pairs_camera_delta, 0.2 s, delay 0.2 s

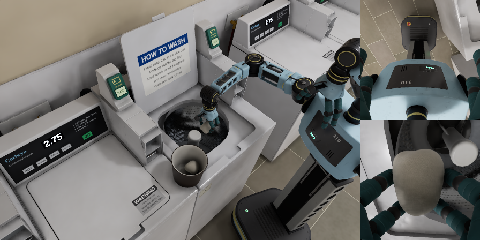R 148 28 1461, 6 65 75, -63 -56 53, 46, tips 18 -31 131, 19 31 131, -19 20 129, -19 -19 129. L 445 -36 931, -6 64 77, -36 -73 58, 112, tips 19 66 131, 19 -66 131, -19 -66 131, -19 66 131. Camera 2127, 7 -64 -77

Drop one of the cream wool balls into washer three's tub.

R: position x=+7 y=+40 z=+85 rotation rx=+0.5 ry=+0.9 rz=-0.8 grip=-15 thumb thumb_x=+0 thumb_y=+8 thumb_z=-2 index index_x=+0 index_y=-14 index_z=-3 middle middle_x=+0 middle_y=-1 middle_z=-1 ring ring_x=+0 ring_y=+2 ring_z=-1 | L: position x=+0 y=+0 z=+0 rotation rx=+0.0 ry=-0.1 rz=+0.0
